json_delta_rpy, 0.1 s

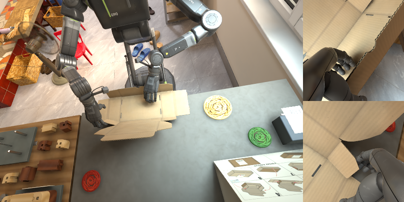R 550 -187 64, -29 2 -96, 96 -5 -29, 75, tips 15 2 124, 21 92 125, 4 92 125, -12 92 122, -28 94 108. L 442 73 16, 2 -1 -100, -88 47 -2, 67, tips 15 -5 125, 21 -87 125, 4 -87 125, -13 -81 122, -28 -83 109. Base. Camera 920 167 802, -48 -11 -87, 10 98 -17

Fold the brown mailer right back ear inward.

{"right": {"position": {"x": -9.8, "y": 9.3, "z": 3.6}, "rotation": {"roll": 0.0, "pitch": -2.5, "yaw": 0.0}, "grip": 0.77}, "left": {"grip": 0.68}}
